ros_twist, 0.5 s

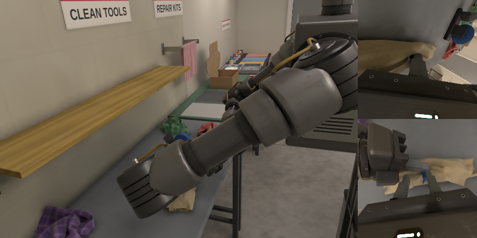R 438 -5 67, 70 11 -71, 15 -99 0, 40. L 478 -18 36, 12 -74 -66, 10 -65 75, 0. Base. Camera 128 759 637, 38 -84 -38, -92 -38 -8

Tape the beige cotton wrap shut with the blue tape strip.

right_twist: {linear: {x: 0.007, y: -0.015, z: 0.013}, angular: {x: 0.00, y: 0.00, z: 0.01}}
right_gripper: {position: 0.017}
left_twist: {linear: {x: 0.000, y: 0.000, z: 0.000}, angular: {x: 0.00, y: 0.00, z: 0.00}}
left_gripper: {position: 0.000}
cmd_vel: {linear: {x: 0.000, y: 0.000}, angular: {z: 0.000}}
